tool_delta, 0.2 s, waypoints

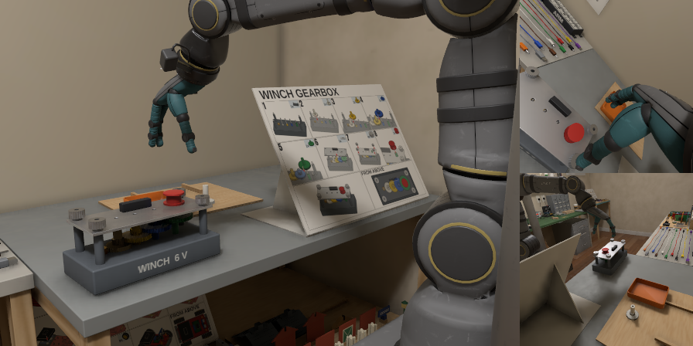R -137 104 728, 0 100 0, -69 0 72, 81, tips 13 -10 103, 20 89 104, 5 90 105. Base. Camera 290, 0 20 98, 100 1 0

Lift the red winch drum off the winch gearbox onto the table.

R500500503t500502501i500495501m500498500 B500500500
